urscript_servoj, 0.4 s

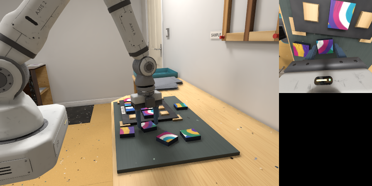R joints -11 34 125 -1 21 95, 478 78 836, 1 -1 -100, 99 13 1, 60. Torso joints 509. Base. Camera 311 -566 1156, 21 94 -28, 97 -23 -6
servoj([-0.1884, 0.5880, 2.1828, -0.0224, 0.3615, 1.6529])
rq_move(115)
set_torso([0.509])
set_base([0.000, 0.000, 0.0000])

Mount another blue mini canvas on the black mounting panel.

servoj([-0.1890, 0.6099, 2.1823, -0.0237, 0.3392, 1.6552])
set_base([0.000, 0.000, 0.0002])
